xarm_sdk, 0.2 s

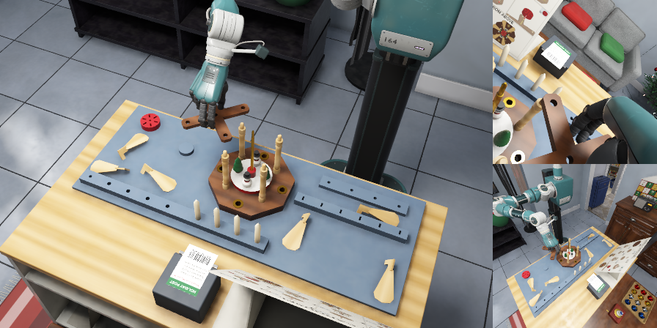R 474 -365 1018, -1 -1 -100, 100 1 -1, 47, tips 15 14 125, 23 76 125, 7 75 126, -10 42 56, -22 42 51. Base. Camera 1282 65 1948, -58 -25 -78, -40 92 1
arm.set_servo_cartesian([473.6, -364.5, 1018.5, -179.6, 0.8, 90.6])
arm.set_gripper_position(416)
arm.move_thumb(15.4, 13.6, 124.5)
arm.move_index(23.1, 76.2, 125.5)
arm.move_middle(6.6, 75.0, 125.6)
arm.move_ring(-9.8, 41.9, 56.3)
arm.move_little(-21.8, 41.6, 50.7)
base.move(0.0, 0.0, 0.0)

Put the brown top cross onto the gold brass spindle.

arm.set_servo_cartesian([482.1, -318.9, 1044.2, -179.5, 0.7, 90.6])
arm.set_gripper_position(283)
arm.move_thumb(16.8, 34.4, 121.4)
arm.move_index(23.2, 65.5, 123.2)
arm.move_middle(6.2, 64.8, 123.1)
arm.move_ring(-9.9, 42.1, 56.1)
arm.move_little(-21.5, 41.7, 50.5)
base.move(-0.1, 0.1, 0.0)
